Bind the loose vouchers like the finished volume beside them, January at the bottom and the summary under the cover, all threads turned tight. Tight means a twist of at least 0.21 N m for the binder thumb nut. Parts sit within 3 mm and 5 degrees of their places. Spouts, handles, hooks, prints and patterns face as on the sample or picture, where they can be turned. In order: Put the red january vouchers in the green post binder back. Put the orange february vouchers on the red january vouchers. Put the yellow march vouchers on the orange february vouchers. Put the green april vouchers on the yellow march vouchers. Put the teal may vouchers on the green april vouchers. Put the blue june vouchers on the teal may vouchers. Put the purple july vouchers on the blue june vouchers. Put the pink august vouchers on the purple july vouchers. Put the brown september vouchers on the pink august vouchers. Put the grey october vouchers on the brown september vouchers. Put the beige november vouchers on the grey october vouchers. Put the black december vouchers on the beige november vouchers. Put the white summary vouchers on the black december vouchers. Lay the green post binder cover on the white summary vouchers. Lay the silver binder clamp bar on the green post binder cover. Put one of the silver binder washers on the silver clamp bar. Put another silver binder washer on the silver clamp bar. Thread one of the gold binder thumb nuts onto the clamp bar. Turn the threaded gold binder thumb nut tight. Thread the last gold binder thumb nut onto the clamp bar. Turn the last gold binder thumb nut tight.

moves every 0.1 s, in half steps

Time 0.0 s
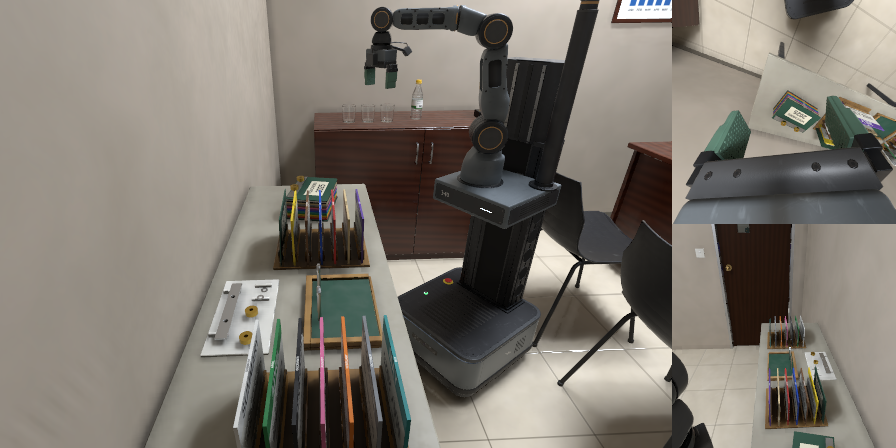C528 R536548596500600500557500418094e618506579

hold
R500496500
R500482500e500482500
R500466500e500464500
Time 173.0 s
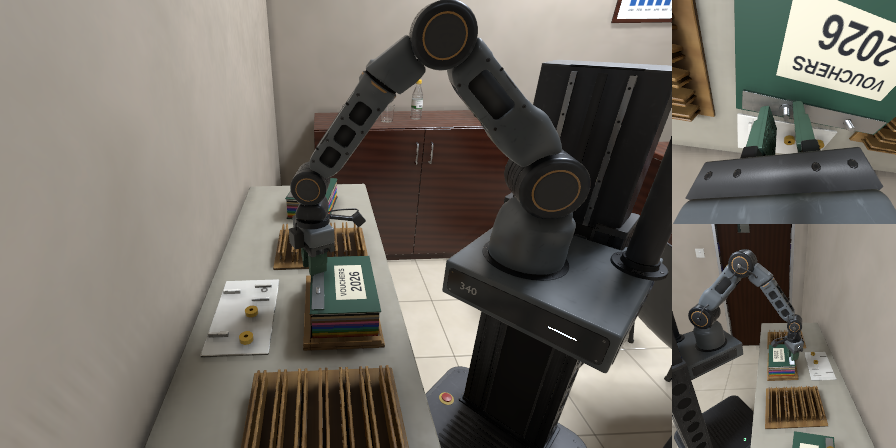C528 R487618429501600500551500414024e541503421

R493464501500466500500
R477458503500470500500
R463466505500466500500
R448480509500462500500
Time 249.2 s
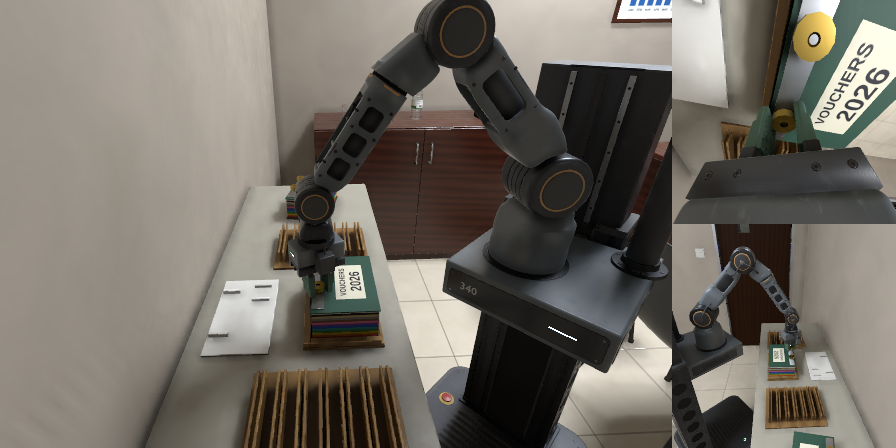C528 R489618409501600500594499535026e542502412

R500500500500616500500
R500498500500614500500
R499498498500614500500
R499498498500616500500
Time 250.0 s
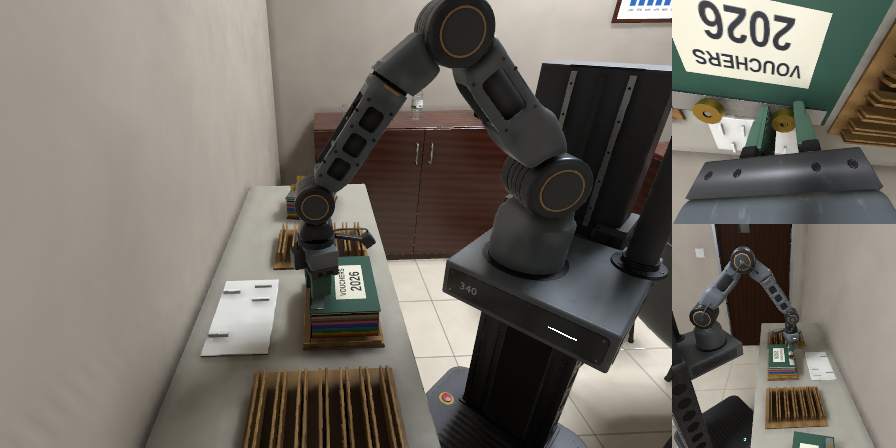C528 R489618409500600500526500403025e542502412

R500498500500614500500
R500498500500616500500
R500498500500616500500
R500498500500616500500
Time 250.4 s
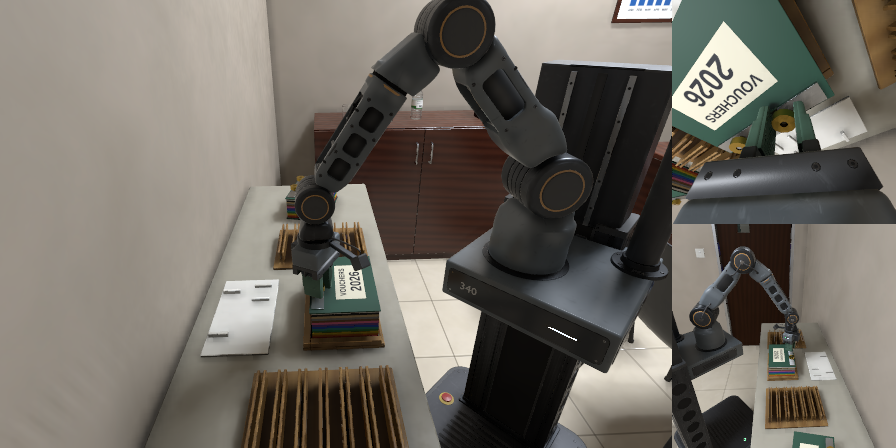C528 R489618409500600500446500416025e542502412

R500498500500616500500
R500498500500614500500
R500498500500614500500
R500498500500616500500
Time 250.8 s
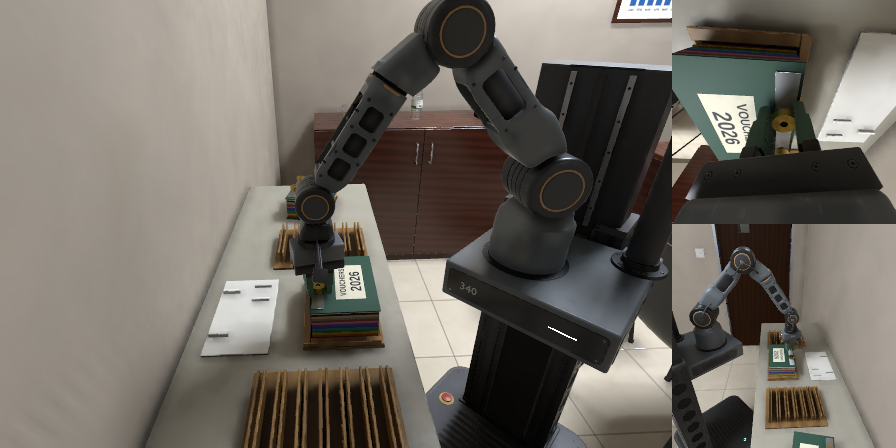C528 R489618409500600500401500483025e542502412

R500498500500616500500
R500498500500616500500
R500498500500616500500
R500498500500616500500
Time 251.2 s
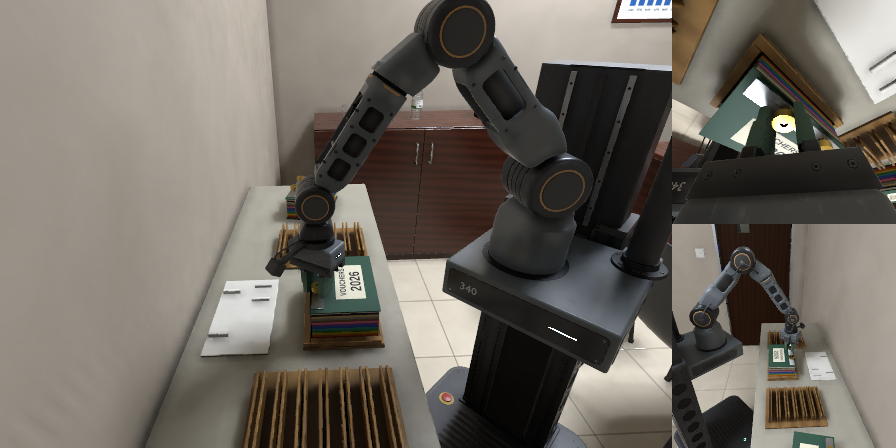C528 R489618409500600500421500562025e542502412

R500498500500614500500
R500498500500606500510
R500498500500570500508
hold
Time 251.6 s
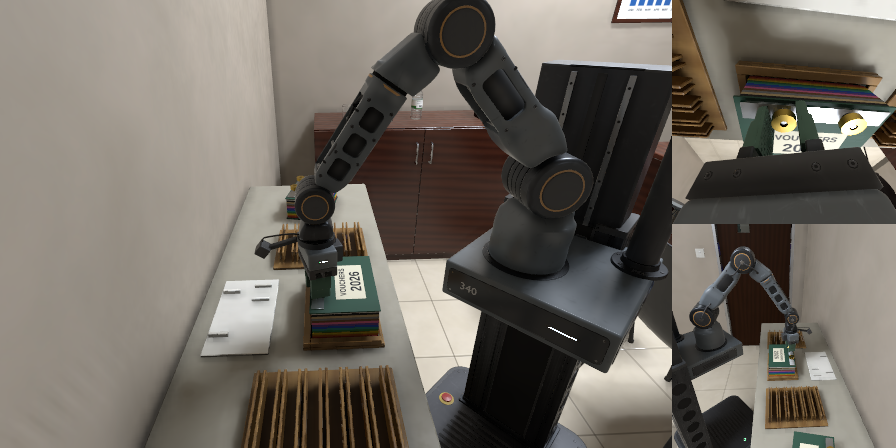C528 R489618409500600500472500596034e542502412

hold
hold
hold
hold
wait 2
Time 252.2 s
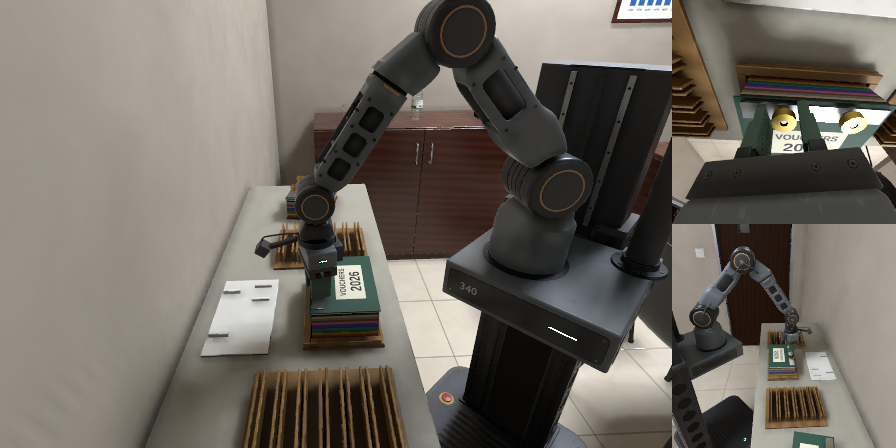C528 R489618409500600500471500596033e542502412

R500500500500454500500
R500500500500408500500
R500500500500388500500
R500500500500386500500
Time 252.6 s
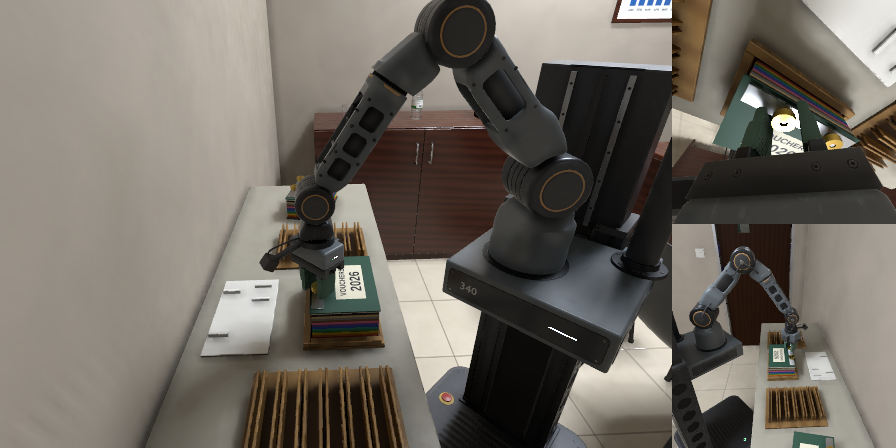C528 R489618409500600500421500561033e542502412

R500500500500384500500
R500500500500384500500
R500500500500384500500
R500498500500386500500
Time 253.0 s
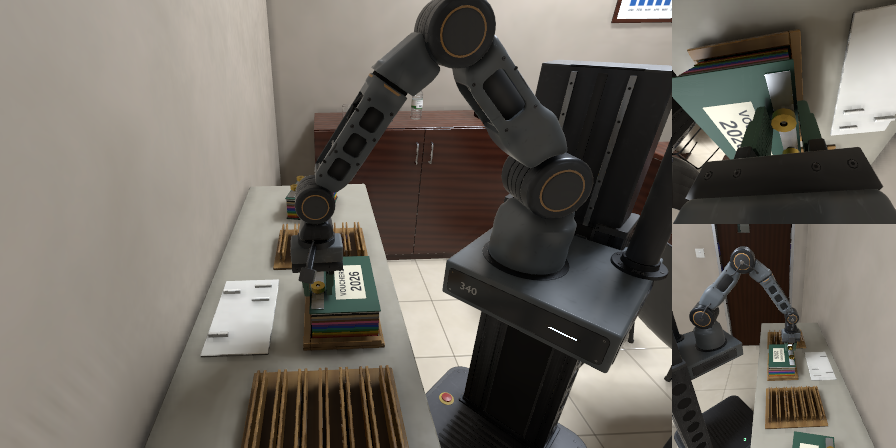C528 R489618409500600500402500482033e542502412

R500498500500386500500
R500500500500386500500
R500500500500384500500
R500500500500384500500
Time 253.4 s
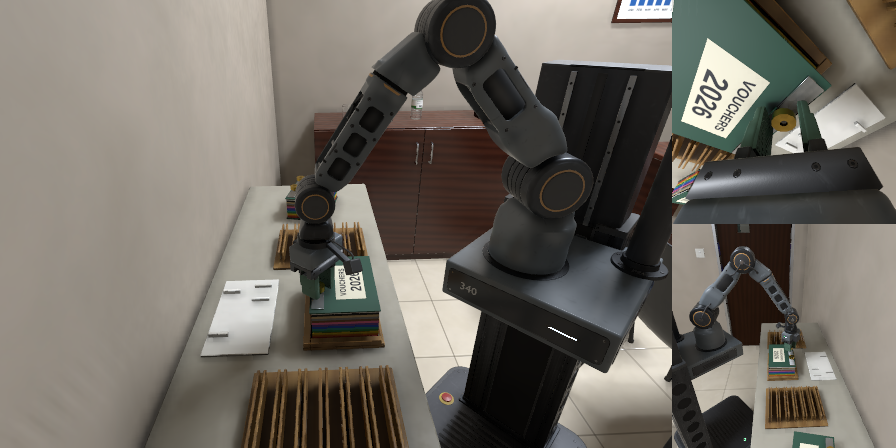C528 R489618409500600500447500415033e542502412

R500500500500384500500
R500500500500384500500
R500500500500386500500
R500500500500386500500
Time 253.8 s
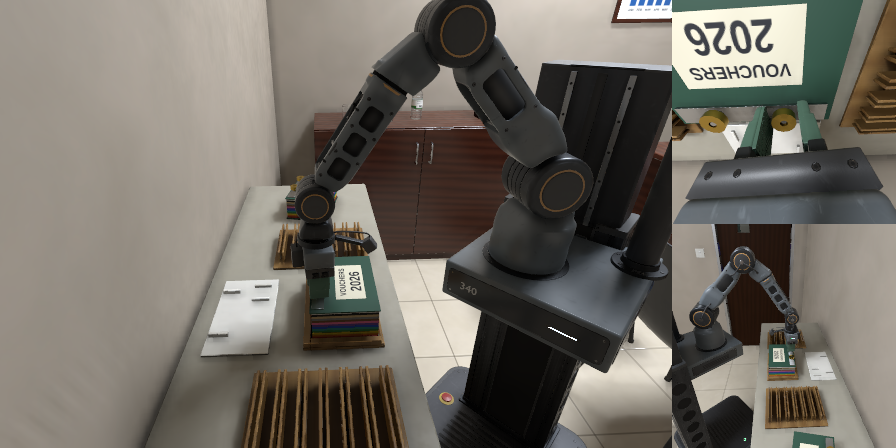C528 R489618409500600499527499404033e542502412

R500500500500386500500
R500500500500384500500
R500500500501384502500
R500500500501384502500
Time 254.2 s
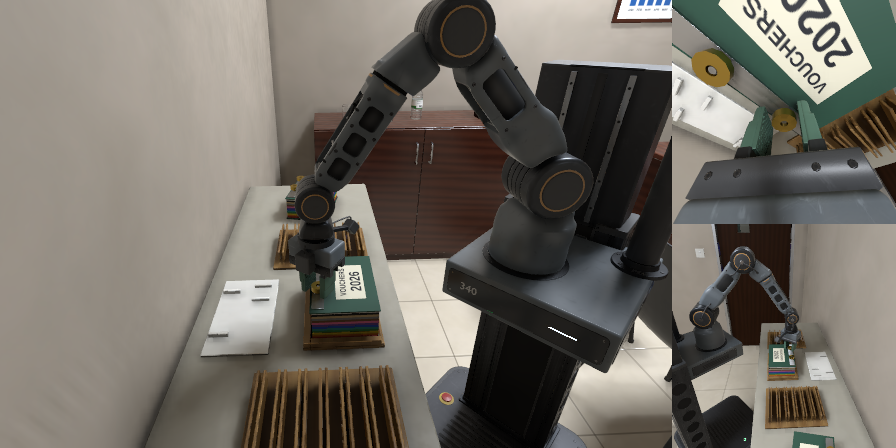C528 R489618409500600500589500455033e542502412

R500500500500386500500
R500500500502386499500
R500500500500384500500
R500500500500384500500
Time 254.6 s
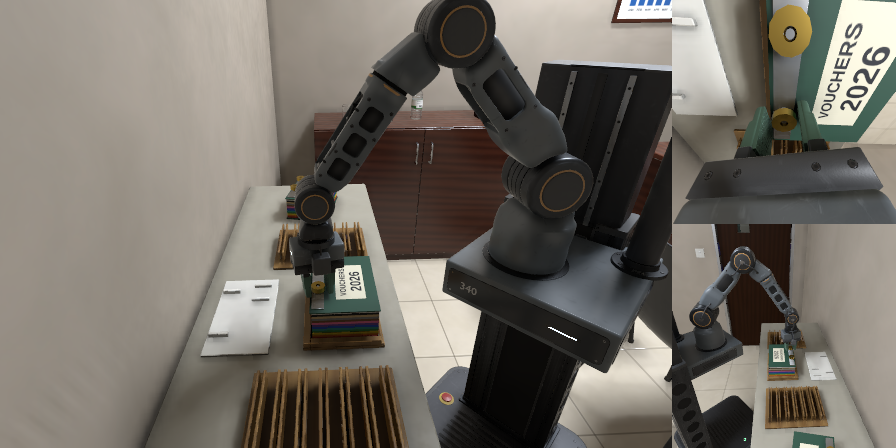C528 R489618409500600500593500536033e542502412

R500500500500386500500
R500500500500386500500
R500500500500384500500
R500500500500392500500
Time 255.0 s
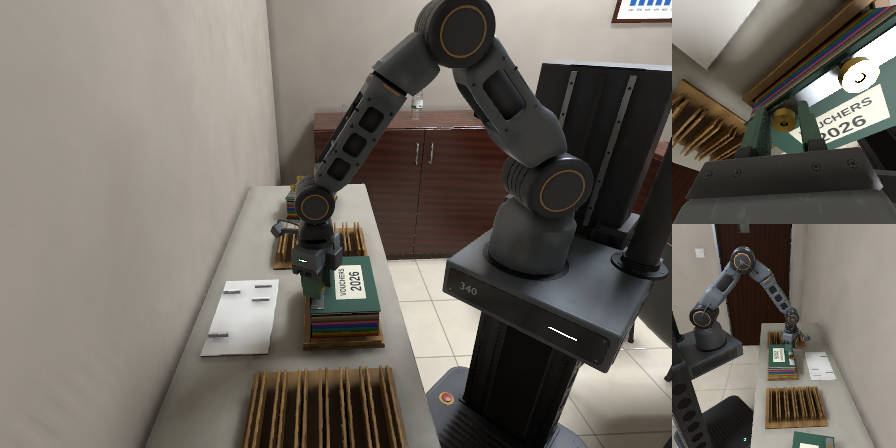C528 R489618409500600500537500593033e542502412

R500500500500432500500
R500500500500474500500
hold
R500500500500500500491
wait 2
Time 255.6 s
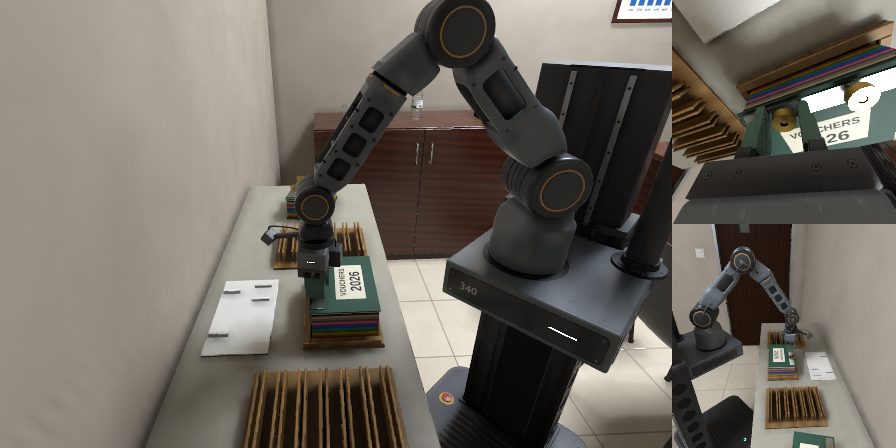C528 R489618409500600500517500599033e542502412

hold
hold
R500500500500500500491
hold
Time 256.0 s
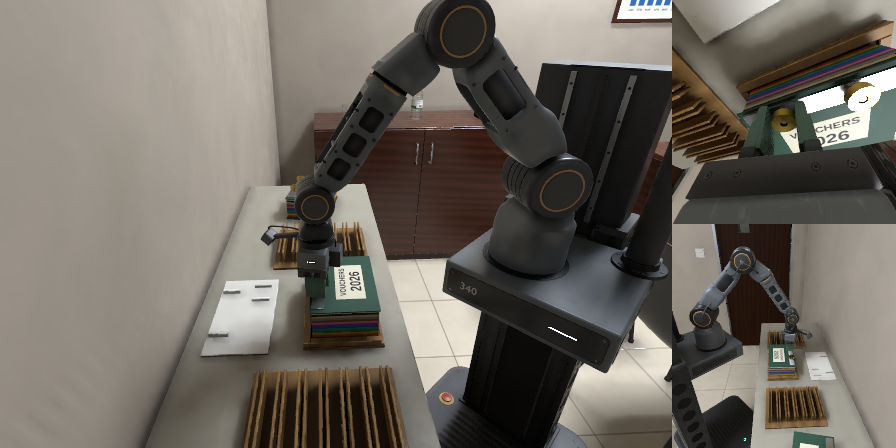C528 R489618409500600500517500599027e542502412

hold
R500500500500508500500
R500500500500546500500
R500500500500588500500
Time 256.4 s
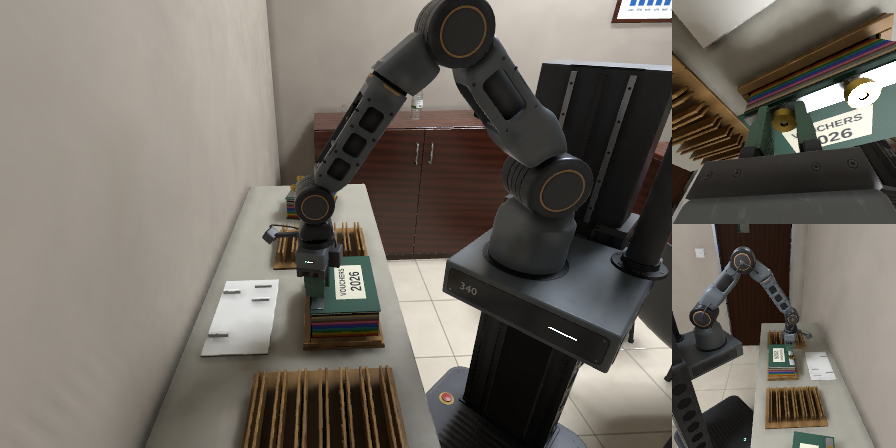C528 R489618409500600500529500596027e542502412

R500500500500610500500
R500500500500614500500
R500498500500616500500
R500498500500616500500
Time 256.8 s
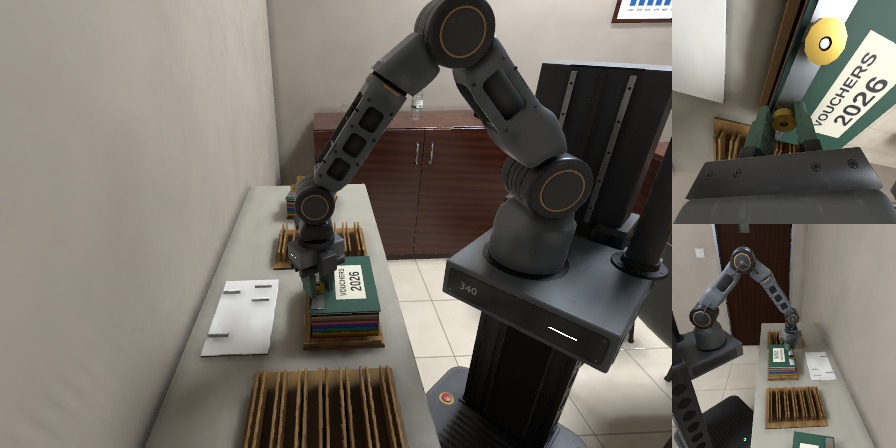C528 R489618409501600500589499545027e542502412

R500498500500616500500
R500498500500616500500
R500498500500614500500
R500498500500616500500
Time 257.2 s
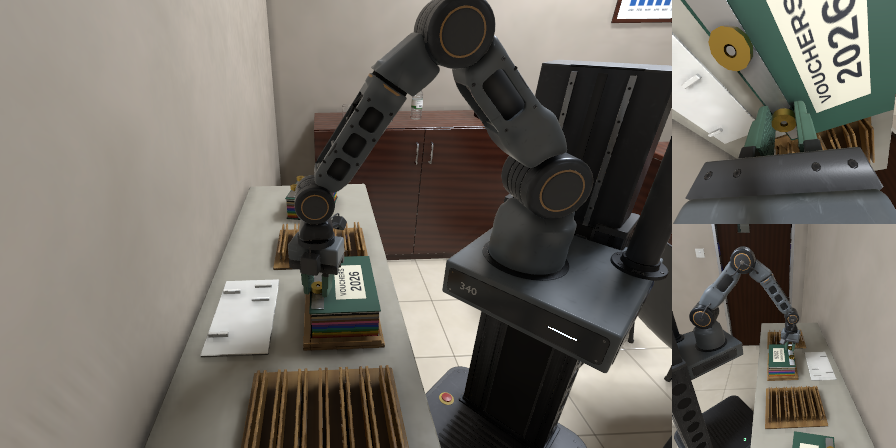C528 R489618409501600500593499464027e542502412

R499498498500614500500
R499498498500616500500
R499498498500616500500
R500498500500616500500
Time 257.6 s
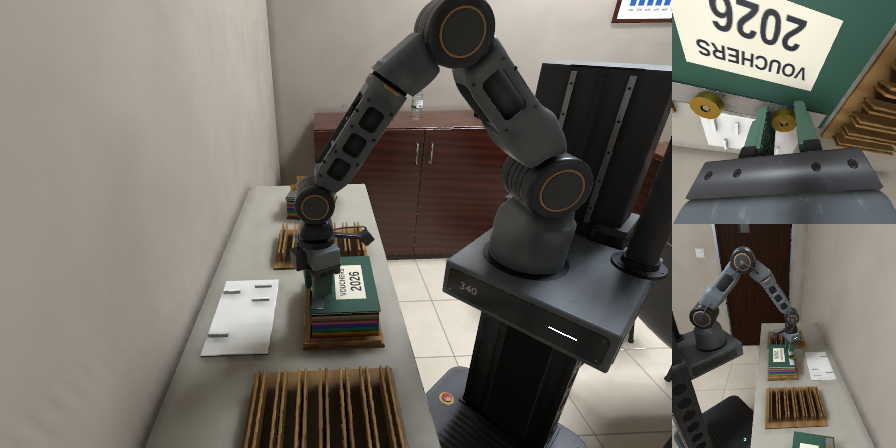C528 R489618409501600500535500406027e542502412

R500498500500614500500
R500498500500614500500
R500498500500614500500
R500498500500616500500
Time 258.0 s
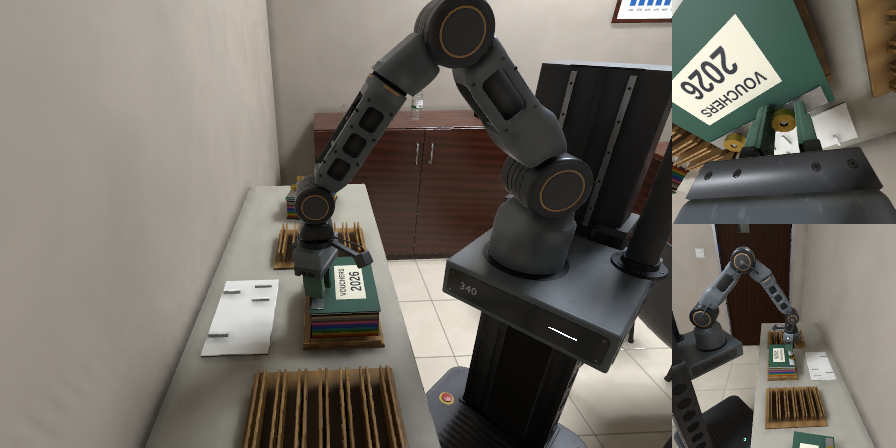C528 R489618409501600500455500410027e542502412

R500498500500616500500
R500498500500616500500
R500498500500614500500
R500498500500614500500
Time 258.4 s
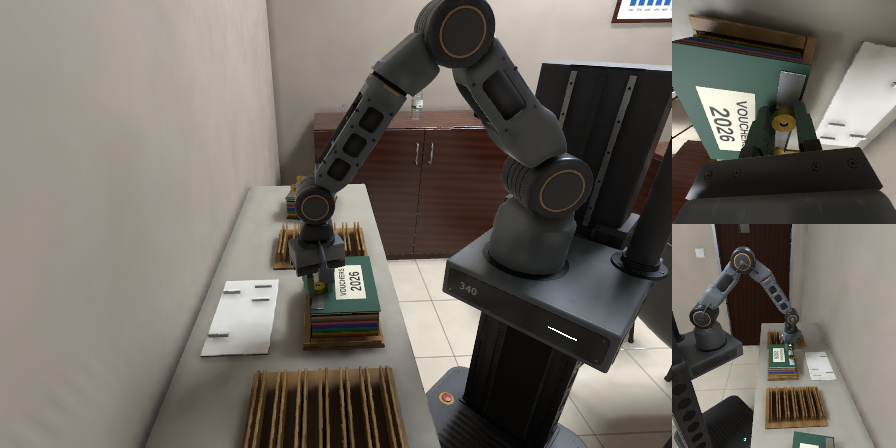C528 R489618409500600500404500473027e542502412

R500498500500616500500
R500498500500616500500
R500498500500614500500
R500498500500614500500
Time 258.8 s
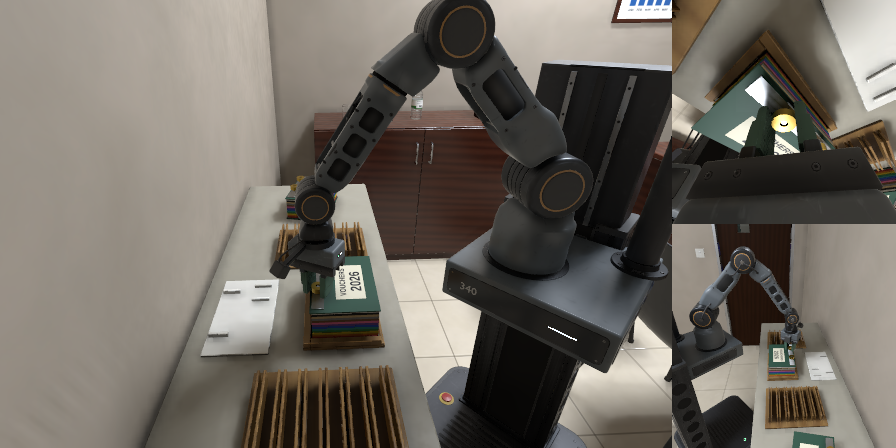C528 R489618409500600500415500553027e542502412

R500498500500616500500
R500498500500608500510
R500496500500570500506
hold
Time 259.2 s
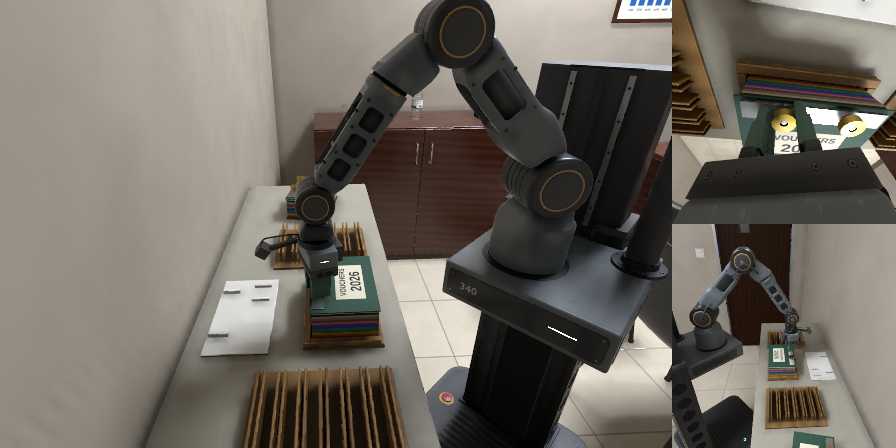C528 R489618409500600500470500595027e542502412

hold
R500500500500500500500
R500502500
hold
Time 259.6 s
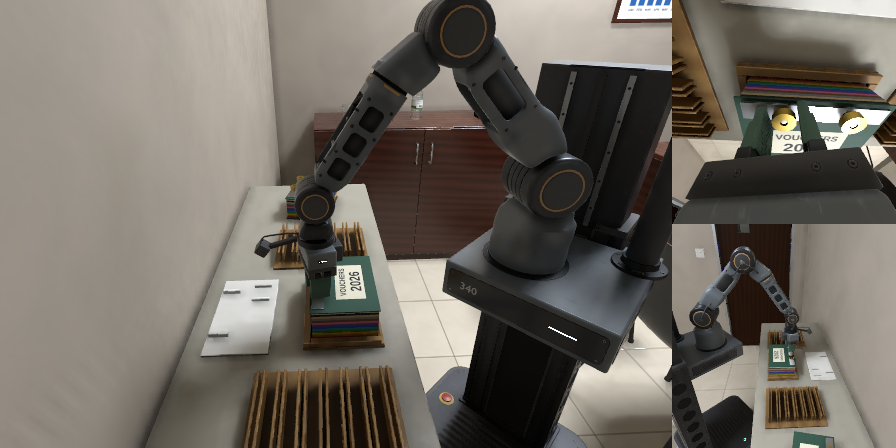C528 R489618409500600500472500596033e542502412

hold
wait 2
R500500500500454500500
R500500500500408500500
R500500500500386500500
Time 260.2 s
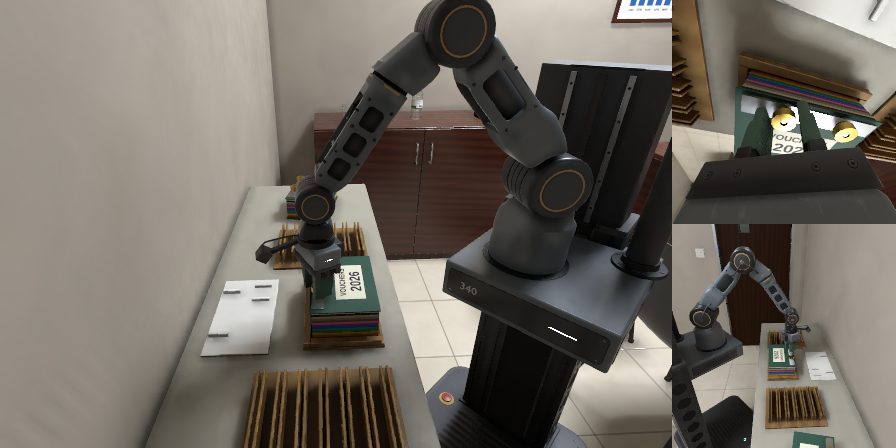C528 R489618409500600500443500582033e542502412

R500500500500384500500
R500500500500384500500
R500500500500386500500
R500500500500386500500
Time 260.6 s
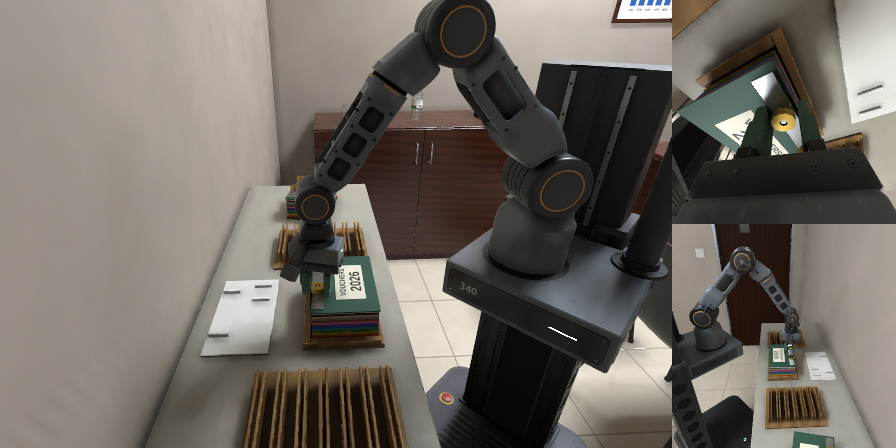C528 R489618409500600500401500514033e542502412

R500500500500384500500
R500500500500384500500
R500500500500386500500
R500500500500386500500
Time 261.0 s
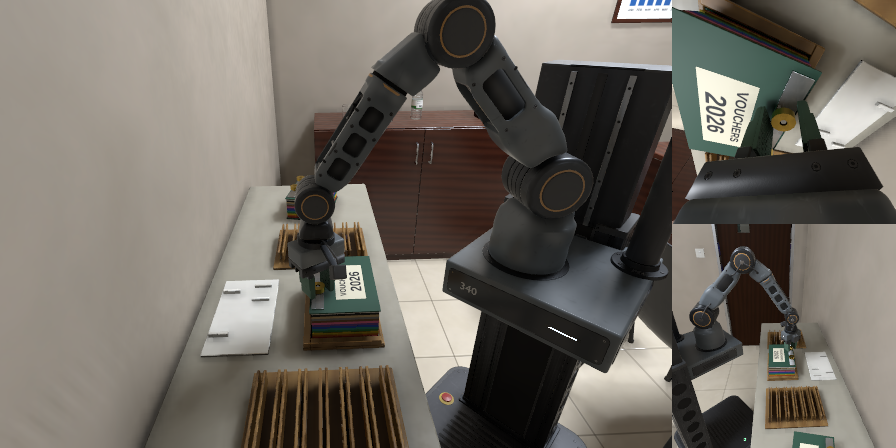C528 R489618409500600500423500436033e542502412

R500498500500386500500
R500498500500384500500
R500500500500384500500
R500500500500384500500
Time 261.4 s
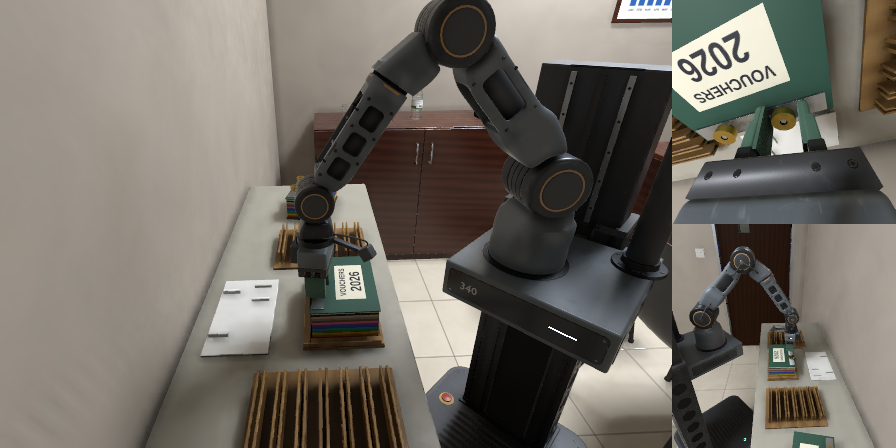C528 R489618409500600499496499400033e542502412

R500500500501384502500
R500500500501386502500
R500500500500386500500
R500500500502386499500
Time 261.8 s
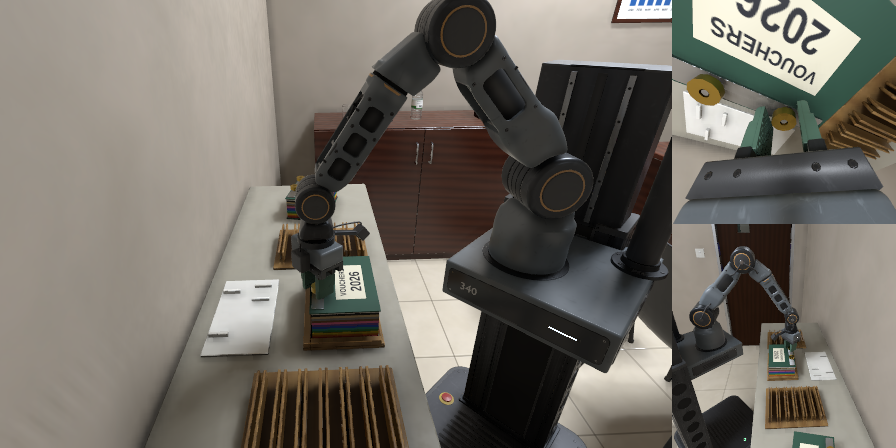C528 R489618409500600500571500430033e542502412

R500500500500384500500
R502500499500384500500
R500500500500386500500
R500500500500384500500
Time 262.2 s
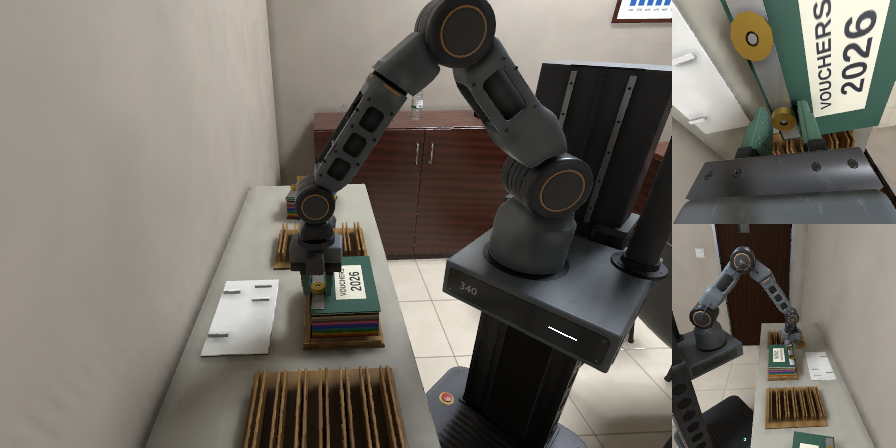C528 R489618409500600500600500505033e542502412

R500500500500384500500
R500500500500386500500
R500500500500386500500
R500500500500384500500
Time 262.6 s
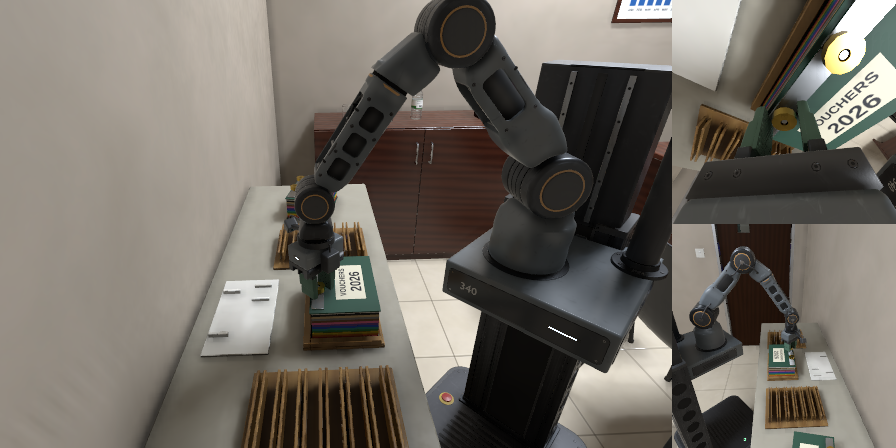C528 R489618409501600500563500577033e542502412

R500500500500392500500
R500500500500432500500
R500500500500474500500
hold
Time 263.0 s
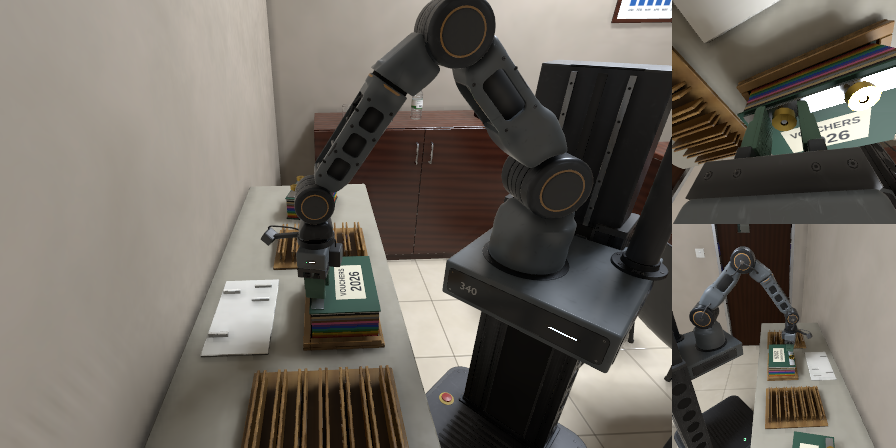C528 R489618409501600500517500599033e542502412

R500500500500500500491
hold
hold
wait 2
R500500500500500500491
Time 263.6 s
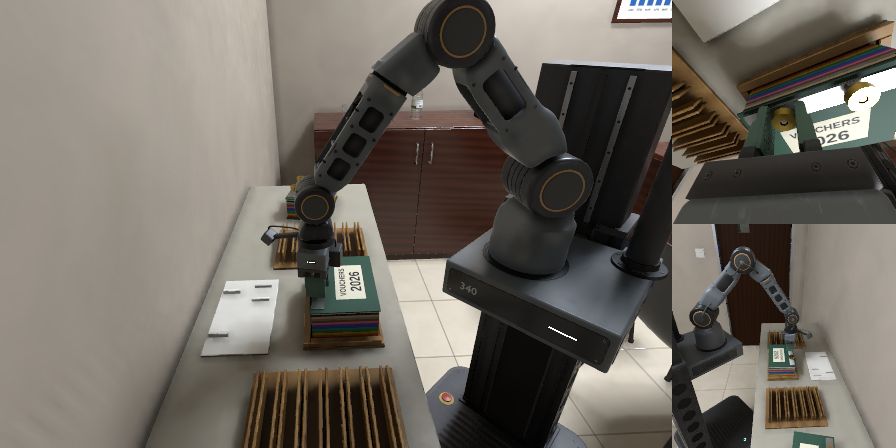C528 R489618409501600500517500599027e542502412

hold
hold
R500500500500508500500
R500500500500544500500
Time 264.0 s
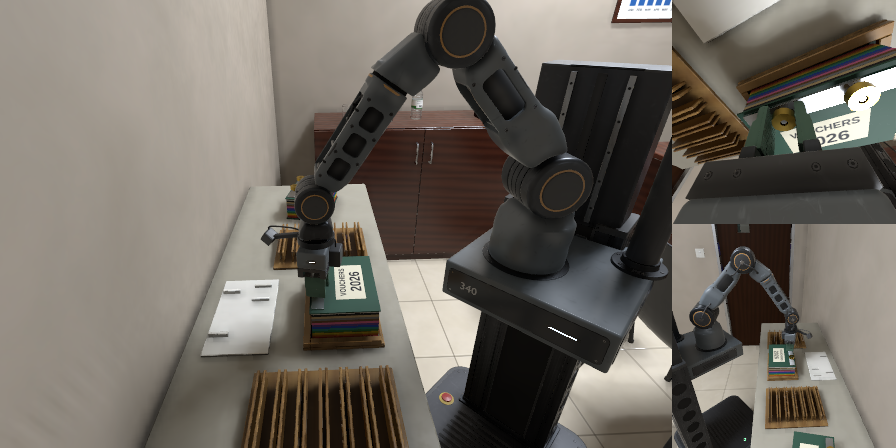C528 R489618409501600500518500598026e542502412

R500500500500584500500
R500500500500604500500
R500500500500608500500
R500500500500610500500
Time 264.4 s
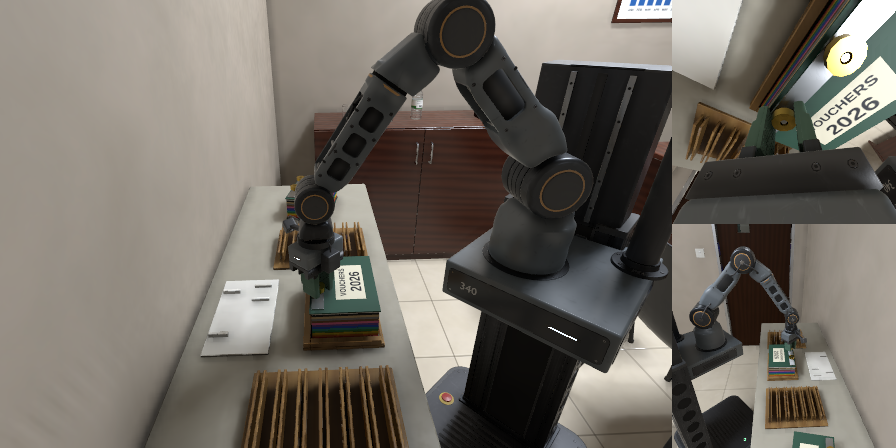C528 R489618409501600500576500565026e542502412

R500500500500612500500
R500498500500612500500
R500498500500610500500
R500498500500610500500
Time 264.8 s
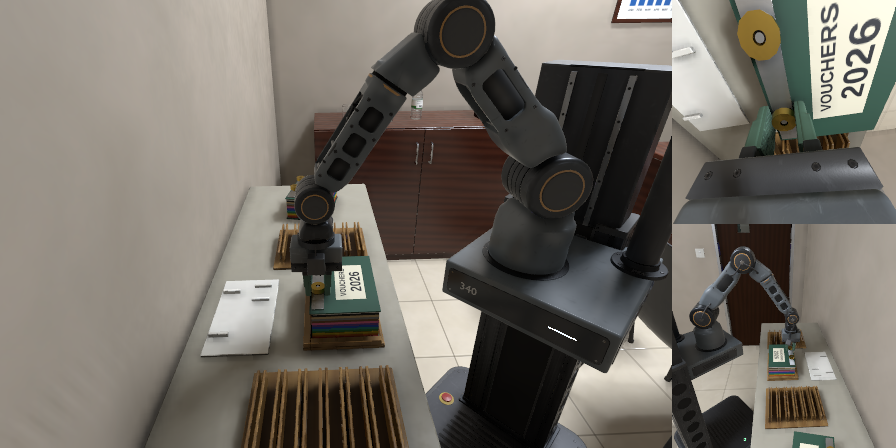C528 R489618409501600500600499492026e542502412

R500498500500610500500
R500498500500610500500
R500498500500610500500
R500498500500610500500
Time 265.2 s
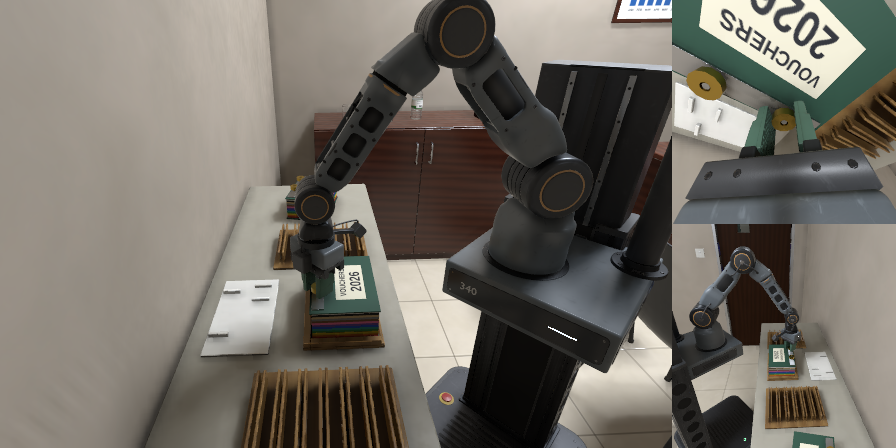C528 R489618409501600500564499423026e542502412

R500498500500610500500
R500498500500610500500
R500498500500610500500
R500498500500610500500
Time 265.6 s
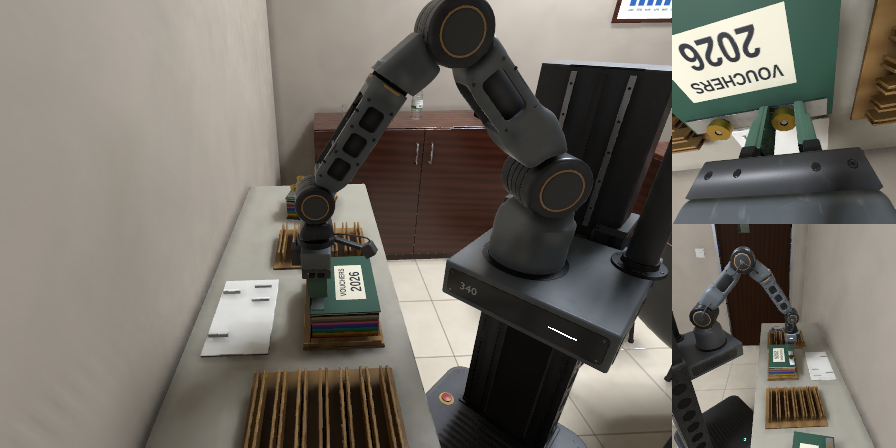C528 R489618409500600500490500400026e542502412

R500498500500610500500
R500498500500610500500
R500498500500610500500
R500498500500610500500
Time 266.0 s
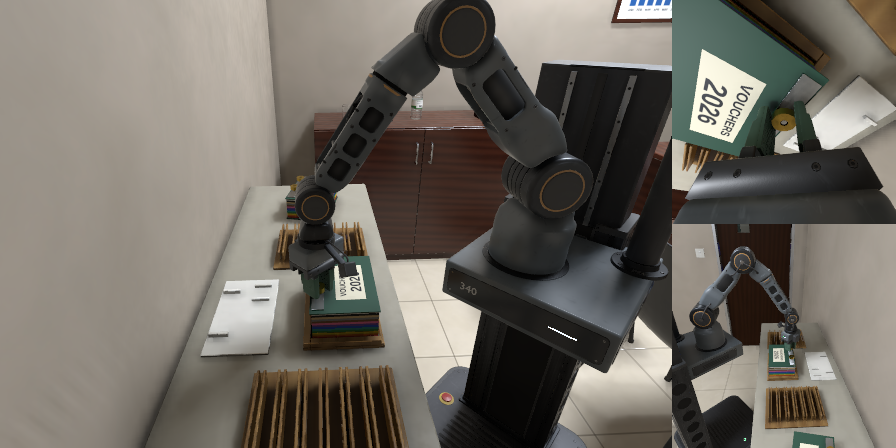C528 R489618409500600500423500437026e542502412

R500498500500612500500
R500498500500612500500
R500498500500610500500
R500498500500612500500
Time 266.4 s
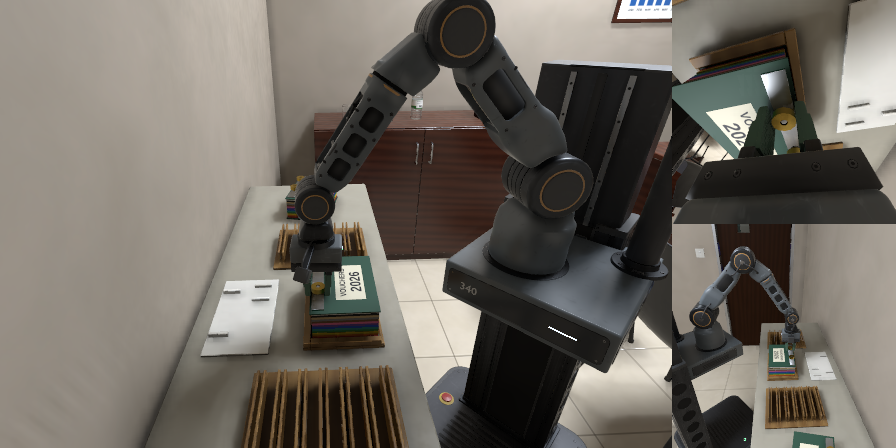C528 R489618409500600500401500511027e542502412

R500500500500602500500
R500500500500566500500
R500500500500528500500
hold
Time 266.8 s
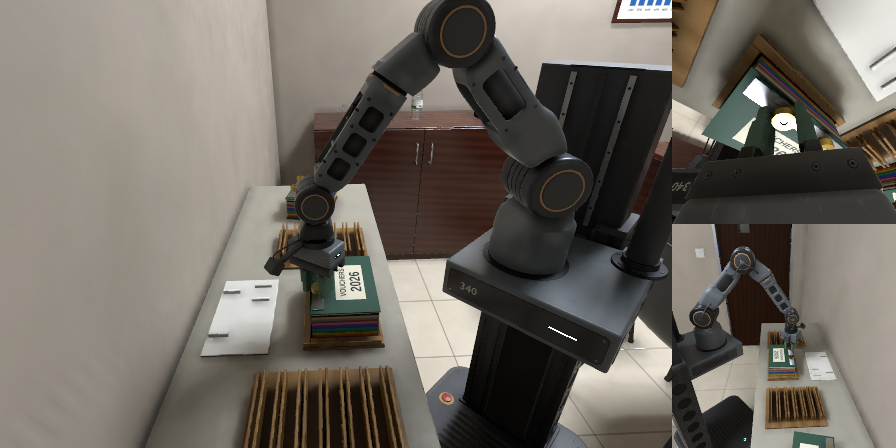C528 R489618409501600500418501557027e542502412

hold
R500500500500540500500
R500500500500574500500
R500500500500560500500
